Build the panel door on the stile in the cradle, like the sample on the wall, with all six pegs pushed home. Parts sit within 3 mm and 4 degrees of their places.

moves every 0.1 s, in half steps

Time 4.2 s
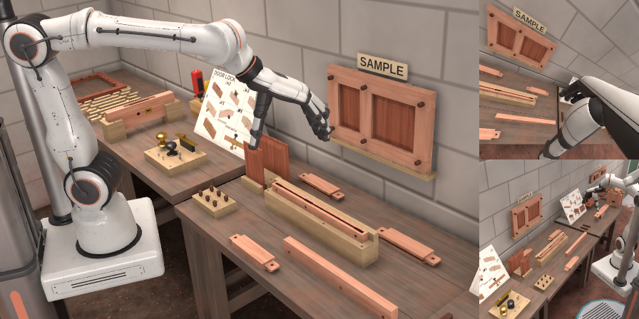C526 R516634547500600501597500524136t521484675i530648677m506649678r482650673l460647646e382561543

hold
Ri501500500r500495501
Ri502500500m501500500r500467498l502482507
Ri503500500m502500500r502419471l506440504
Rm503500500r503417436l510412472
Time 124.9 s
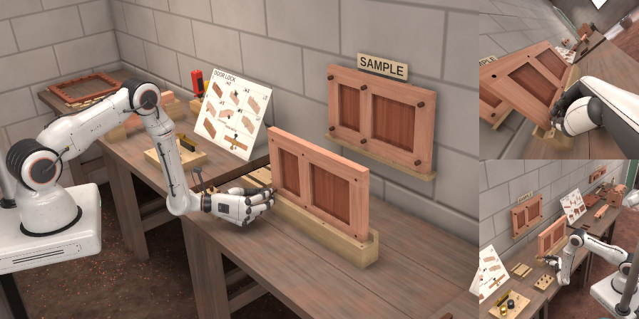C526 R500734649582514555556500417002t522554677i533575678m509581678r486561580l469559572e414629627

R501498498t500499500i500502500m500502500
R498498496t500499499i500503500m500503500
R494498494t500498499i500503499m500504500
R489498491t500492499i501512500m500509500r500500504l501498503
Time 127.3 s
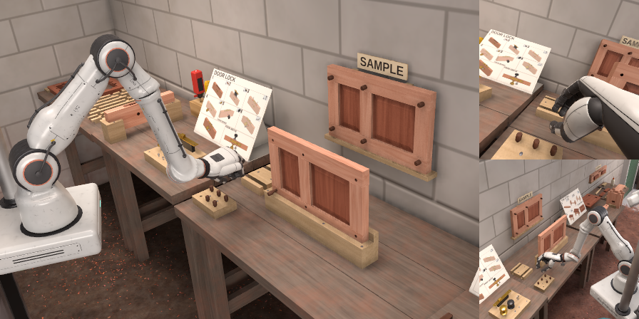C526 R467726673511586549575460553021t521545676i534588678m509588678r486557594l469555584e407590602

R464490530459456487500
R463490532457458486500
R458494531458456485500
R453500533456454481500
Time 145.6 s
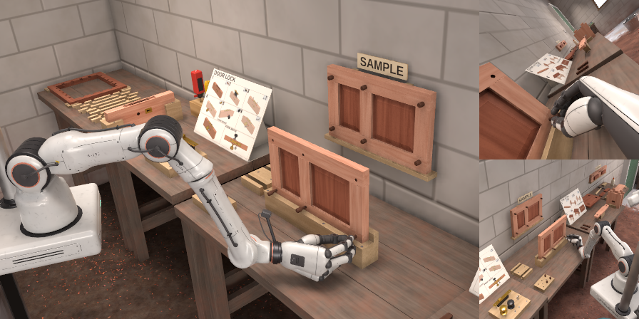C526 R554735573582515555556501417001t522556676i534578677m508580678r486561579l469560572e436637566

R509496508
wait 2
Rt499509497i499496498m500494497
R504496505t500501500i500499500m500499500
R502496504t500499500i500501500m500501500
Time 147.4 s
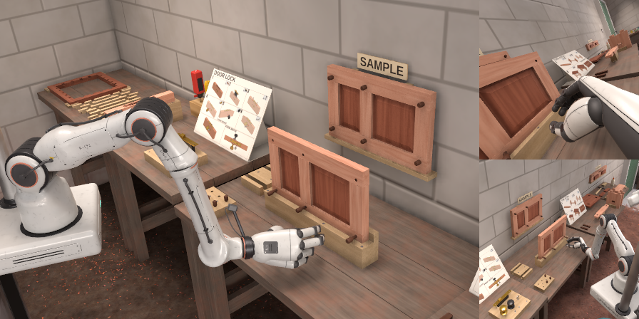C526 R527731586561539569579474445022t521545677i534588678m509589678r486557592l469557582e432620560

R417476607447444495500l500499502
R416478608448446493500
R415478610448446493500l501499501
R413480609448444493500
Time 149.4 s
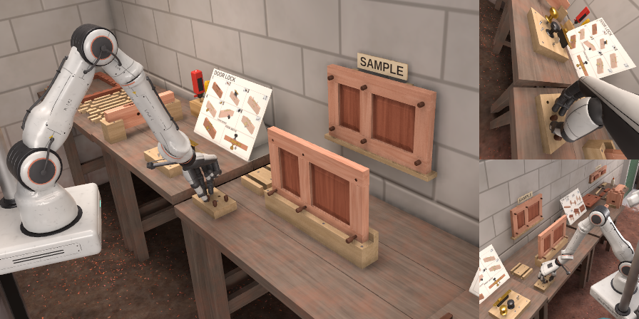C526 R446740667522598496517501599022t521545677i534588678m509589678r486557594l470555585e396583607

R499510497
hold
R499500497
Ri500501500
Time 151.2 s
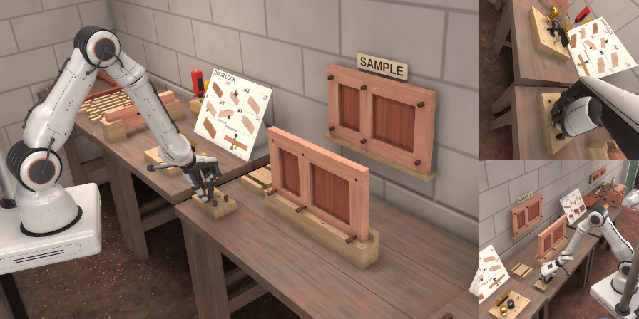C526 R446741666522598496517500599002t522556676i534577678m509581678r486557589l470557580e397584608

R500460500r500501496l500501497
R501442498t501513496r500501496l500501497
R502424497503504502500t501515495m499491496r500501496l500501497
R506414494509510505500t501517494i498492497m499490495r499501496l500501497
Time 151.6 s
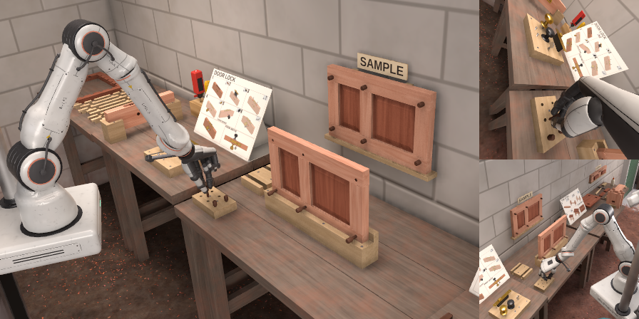C526 R446732667522598497517500599002t522555676i534577678m509580678r486558585l470558576e390577602

R521406487522524510500t501519493i498491497m500489495r499501497l500501497
R535408479538538515500r499501497
R541424473545546517500r500502498l500501498
R544442472547546518500m499489495
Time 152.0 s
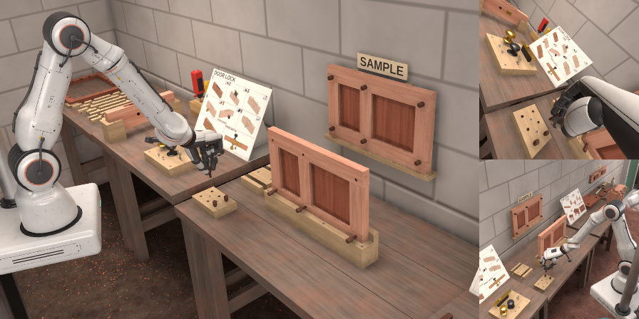C526 R451713665515598513538482591002t522556676i534577678m509580678r486559580l469559573e384570591

R540456475545546517500
R537464476543544514500
R533472475541542513500
R533476475540542512500
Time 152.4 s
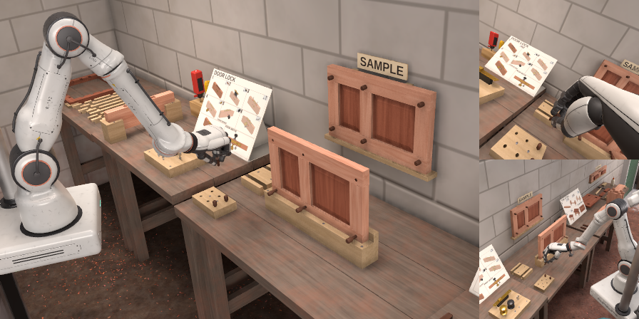C526 R461702661512589544571461559001t522556676i534577678m508580678r486560580l469560572e386570587

R530478476539540509500
R528480477537540508500
R526480476537540508500
R524482475537540508500
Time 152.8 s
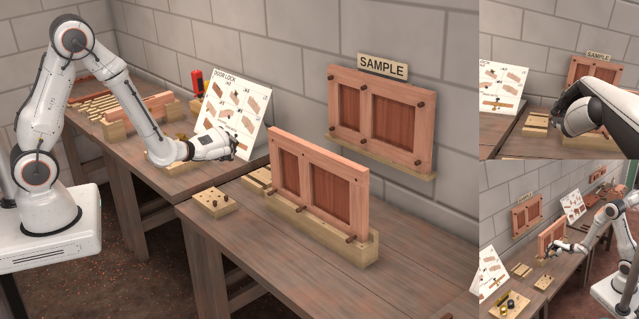C526 R467697657521577560585455528001t522556676i534577678m508580678r486560580l469560572e389571588

R524484475535538507500
R523486476533538508500t500518494r499501499
R523486476534538506500
R521486475534538506500
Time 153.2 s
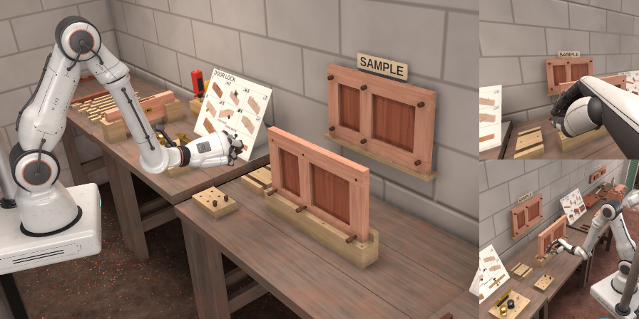C526 R474692652537560571590458488001t522556676i534577678m508580678r485561579l469560572e391574592

R520488474534538506500
R520488477535538504500
R520490477536538502500
R520492477536538502500
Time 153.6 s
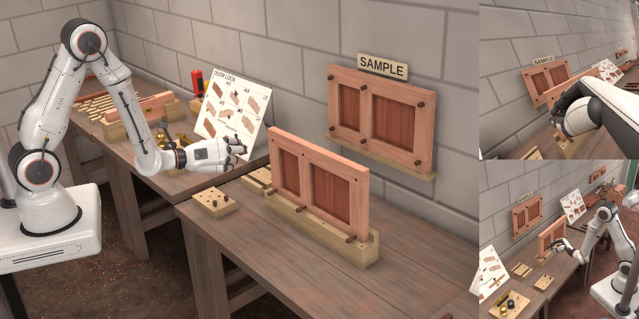C526 R479689647555543572584470454001t522556676i534577678m508580678r485561579l469560572e393577598

R520492477537538503500
R522492478538538502500
R529494482538540502500t499517494
R537496489538540502500
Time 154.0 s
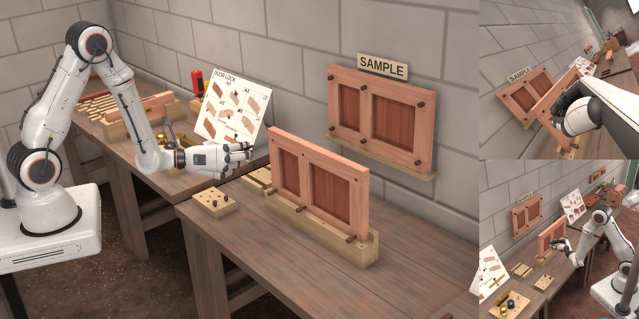C526 R484687643571527565570485430001t522556676i534577678m508580678r485561579l469560572e393580606

R543498502530530501500
R546500516519518499500
R535500516507510500500
R519498511
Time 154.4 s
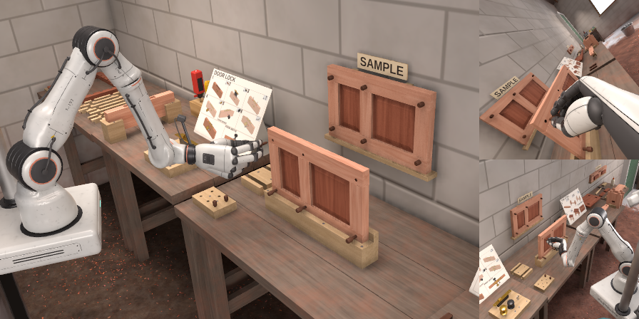C526 R495686645582515555555500417001t521556676i534576678m508580678r485561579l469560572e395585611

R505496503500500500500
hold
hold
hold
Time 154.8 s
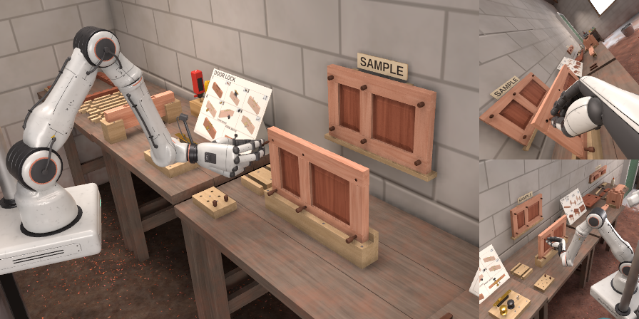C526 R496686646582515555555500417001t521556676i534576678m508580678r485561579l469560572e395585612

R501498503501498498500
R503498506502498497500t499517494m500488494
R506500506502498497500
R507500504
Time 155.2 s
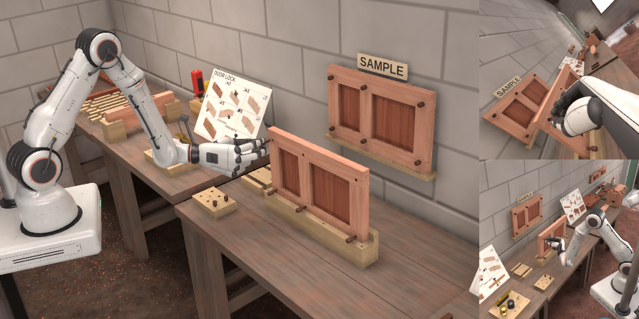C526 R497686647582513556556500417001t521556676i534576678m509580678r485561579l469560572e396586612

R509502501
R509502501
R509500501
R506498501
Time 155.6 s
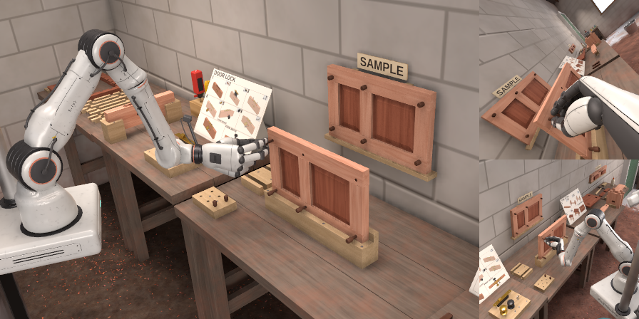C526 R499687648582513556557500418001t521556676i534576678m509580678r485561579l469560572e398588613

R508498502
R509500505
R512500507
R514498508
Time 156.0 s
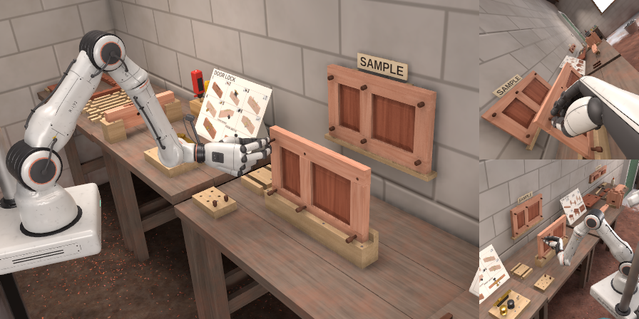C526 R501687649582513556556500417001t521556676i534576678m509580678r485561579l469560572e398588613

R514498508
R514498508
R510498506
Rt498517494
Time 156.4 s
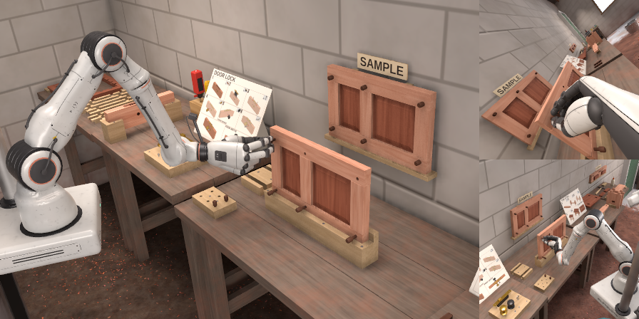C526 R503687651582513556557500418001t521556676i534576678m509580678r485561579l469560572e399589613

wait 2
Rt499509497i499496498m500494497
R498500499t501500500i500501500m500499500
Rt500499500m500501500
R498498496t500498500i500502500m500501500
R496498495t500498500i500502500m500502500
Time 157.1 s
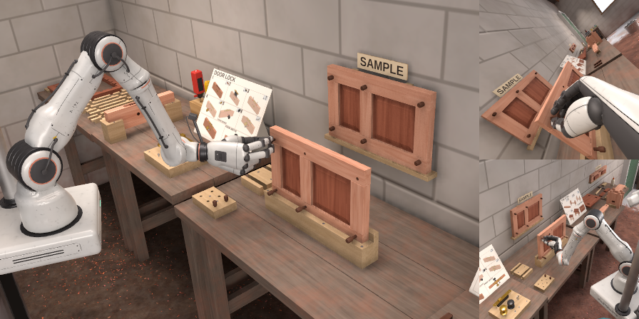C526 R503687650582513556556500417006t521553676i534579678m509582678r485561579l469560572e399589613

R492498493t500498500i500502500m500503500
R487498490t500492500i500510500m500508500r500500504l501498504
R480498486i500511500m500508500r500498505l500498504
R464498474500498500500i499507500m500504500r500497510l501497508
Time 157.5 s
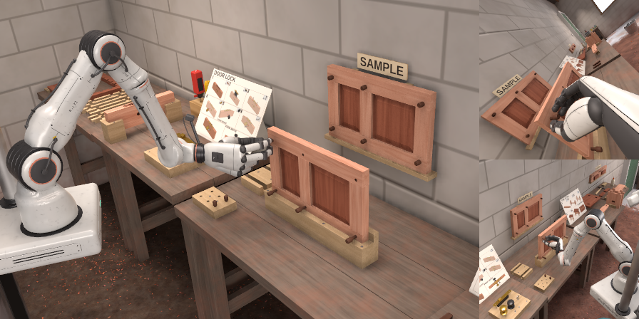C526 R500687648582513556557500418022t521546676i534589678m509590678r486559584l469558576e398588613

R447498464497496501500m500499500l500499504
R436504467481484501500i500499500r500500505
R437512481462470501500r500500503l501500502
R451518497455462502500r500500503l501500502
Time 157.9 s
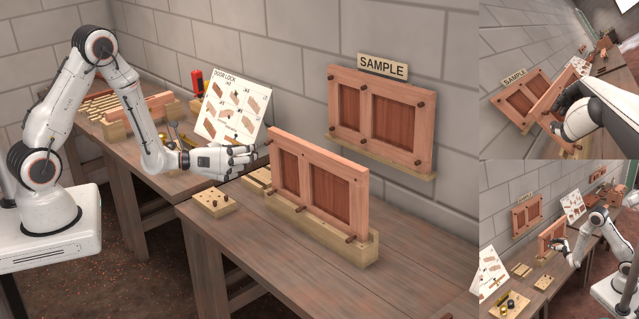C526 R488689644575523562566489425022t521545676i534588678m508588678r486558590l469557580e395583608

R466518510452460502500r500500503l501500502
R476520521453460500500r500500502l500500502
R481522524454460499500l500500502
R483524525454460499500
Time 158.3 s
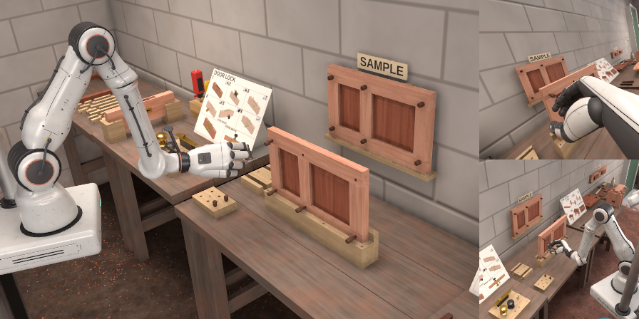C526 R481695648555547569584469455022t521545676i534588678m508588678r486558593l469557583e396580601

R483524525453460498500l501499501
R481524524453460498500l501499501
R481528524453458498500
R483528525451456497500
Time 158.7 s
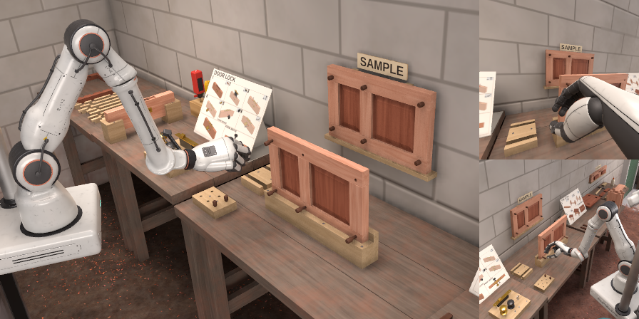C526 R476703655534572561591458500022t521545676i534588678m508588678r486558593l469556584e395577595

R481530524451456497500l501500501
R481532524449454496500
R479534525447452495500
R476538525446450494500
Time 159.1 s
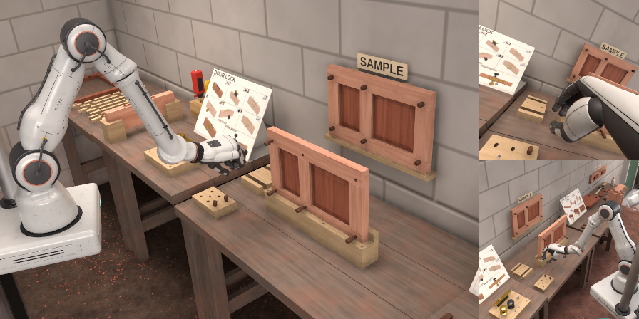C526 R471712659519590538581464546022t521545676i534588678m509588678r486558594l470556585e393575593

R474542524444450493500
R474548524442450492500
R471556525442450492500
R472564521449454491500
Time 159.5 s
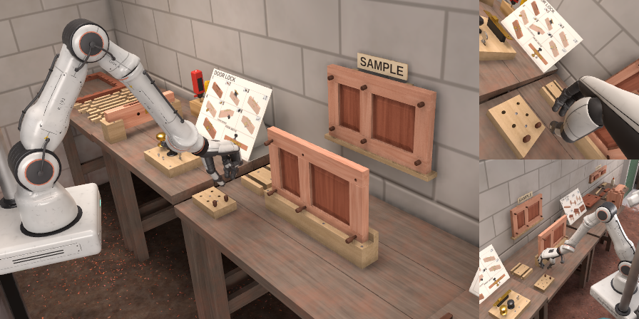C526 R465725663517599503555488583022t521545676i534588678m509588678r486558594l470556585e393577598

R475570515460462493500
R484564507477476496500
R493550500492490498500
R497536498
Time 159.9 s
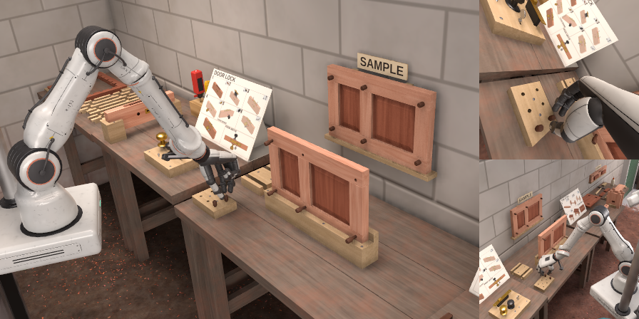C526 R462738664520598490542500591022t521545676i534588678m509588678r486558594l470556585e398584606

R499526497
R501518498
R499510497500500500500
R498504499
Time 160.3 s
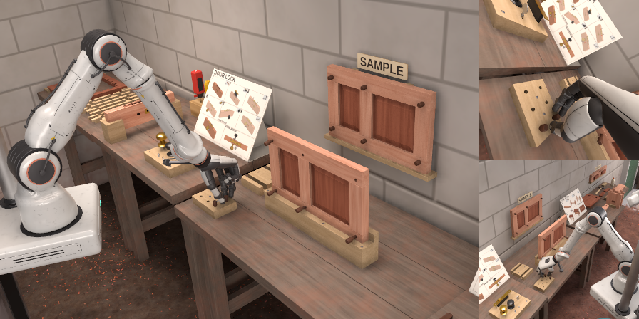C526 R462742664520598491542500591022t521545676i534588678m509588678r486558594l470556585e400587608

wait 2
Rt500502500i500499501m500497500
Rt500504500i500496500m500495500
Rt500504500i500496500m500495500
Rt500504500i500494500m500495500
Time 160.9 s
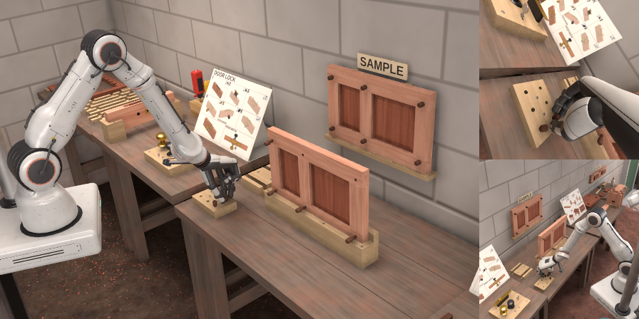C526 R462742664520598491542500591015t522548676i534585678m508584678r486558594l470556585e400587608

Rt500504500i500498500m500495500
Rt500504500i500501500m500495500
Rt500504500m500495500
Rt500502499i500498500m500498499
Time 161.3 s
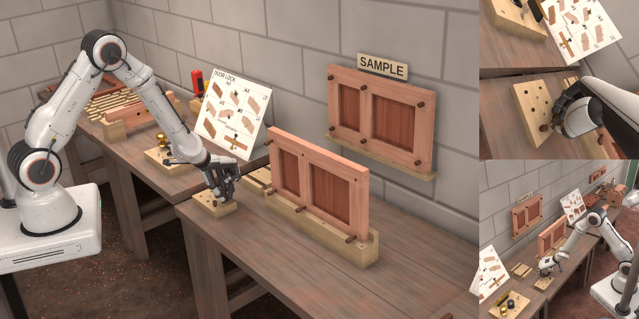C526 R462742664520598491542500591008t522551677i534583678m509579679r486558594l470556585e400587608

Rt501510496i499493498m500496497r500500497l500500497
Rt501517494i498489497m500493495r500500496
R499496497t501519494i498491497m500491496r500500496l501501496
R498490499t501515495i499494498m500493497r500500496l501501496
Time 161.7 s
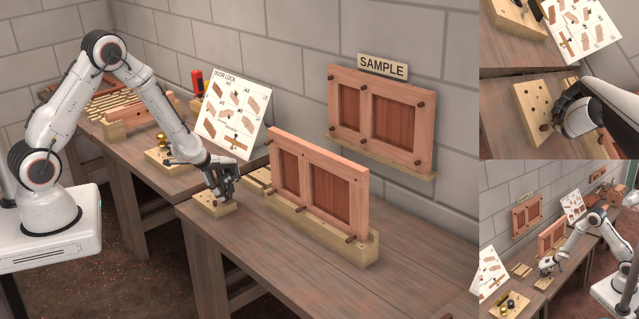C526 R462742664520598491542500591003t522554676i533579677m509578677r486557591l470556582e401587608

R498478499t501511497i499495499m500494498r500500496
R498456499i499495498r500501496l501501497
R499436497502502501500m499494497r500501496l500501497
R504420493508508502500t500512496r500501496l500501497
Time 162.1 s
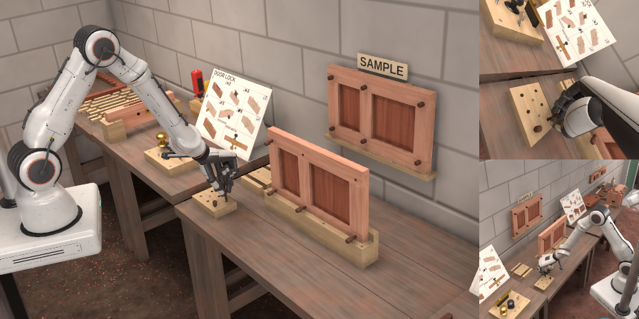C526 R462733664520598491542500591003t522554676i534580677m509578678r486558585l470558577e396582605

R514418485516518505500t500514495i498493498m499493496r500501496l500501497
R528430472532536509500t500516494i498492497m500492496r500501496l500501497
R539448460545552515500t501517494l500501497
R544464452549560515500i498491497r499502498
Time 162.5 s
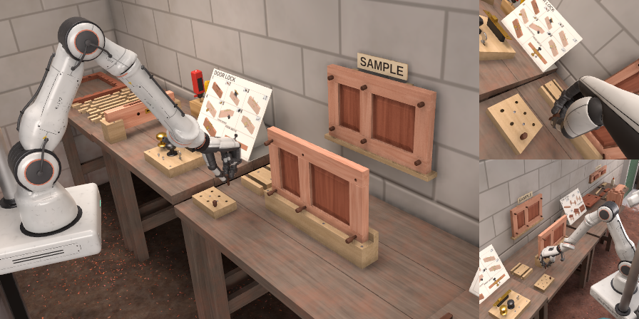C526 R468719660514599509563485576002t522555676i533580677m509578677r486559581l469559573e391575596

R547470447550562513500t500516494
R550472441550562513500
R551470437550562513500
R551468433550562510500
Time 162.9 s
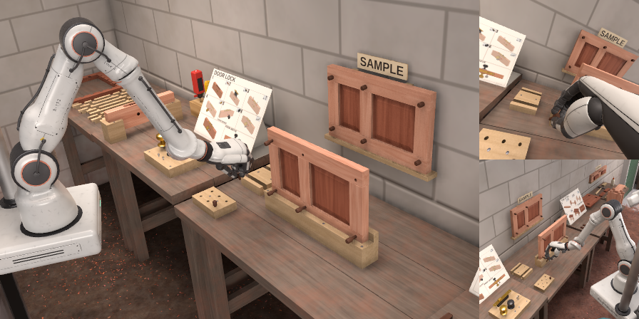C526 R478712650514591539591473531002t522555675i533580678m509578677r486560580l469559572e393574589

R552466431549562508500
R556462428551562504500
R559458428553560501500
R558456425553558496500
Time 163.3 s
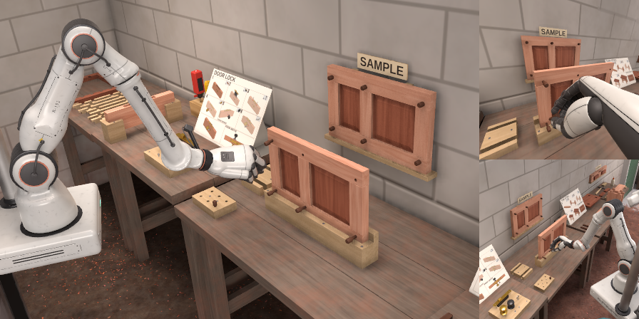C526 R491702636533572561594475478002t522555675i533580678m509578677r486560580l469559572e395575586

R556454424554558495500
R552456424554556490500
R546460425553554485500
R539468433551550481500
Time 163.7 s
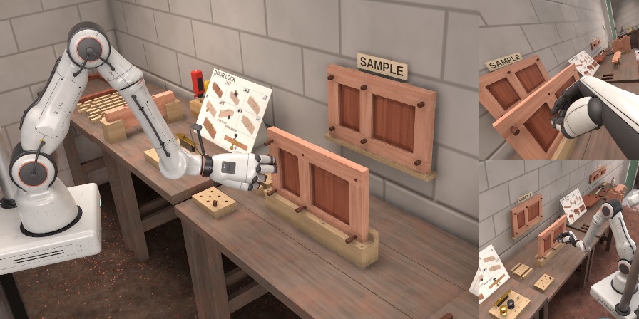C526 R504691621562543565576488436002t522555675i533580678m509578677r486560580l469559572e399577586

R537474445547544479500
R544484472536534482500
R549490496524524486500
R536496510511512493500
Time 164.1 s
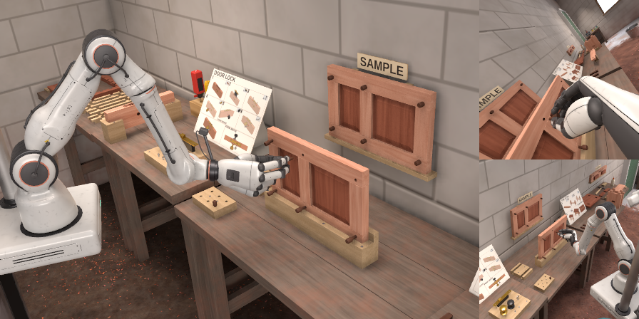C526 R515686613581517556557500418002t522555675i533580678m509578677r486560580l469559572e406584591

R520498509
R509498505
Rt499510497i499494498m500495498r500501499
hold
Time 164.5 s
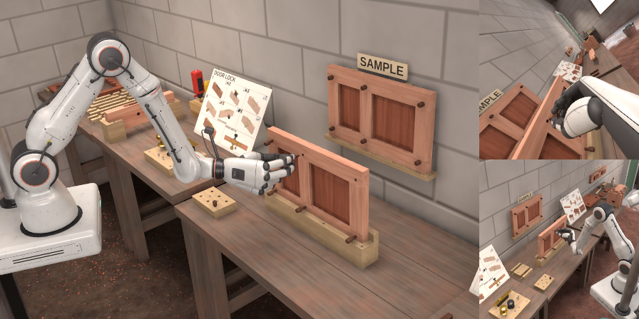C526 R518686615582516555555501417003t522555676i533580678m509578677r486561580l469559572e407586592

hold
R501498503i499495498
R502498508501500498500
R505500507
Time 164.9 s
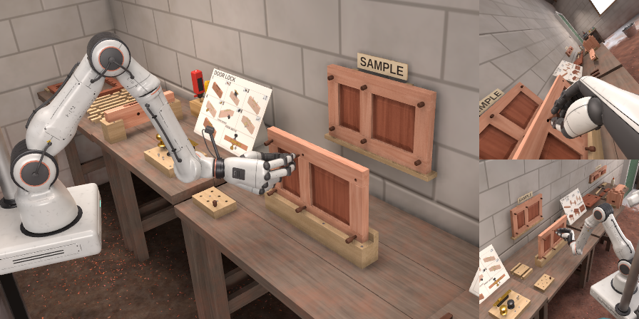C526 R518686616582515555555501417003t522554676i534580677m509578677r486561579l469559572e407586593

R507502504
R509502501
R509502501
R509502501
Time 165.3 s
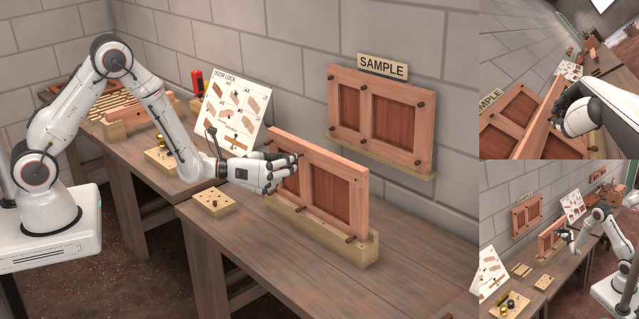C526 R520687617582515555555501417003t522554676i534580677m509578677r486561579l469559572e409588593

R506500501
R507500504
R508498507
R511498509
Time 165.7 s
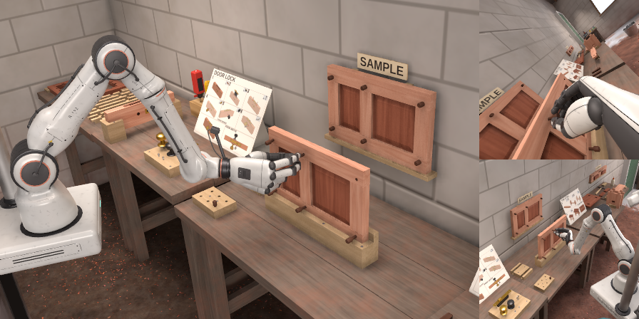C526 R522687618582515555555501417003t522554676i534580677m509578677r486561579l469559572e410589594

R513498510
R512498507500498500500
R512496507t499511496
R509496505t499513495i498494498m499494497
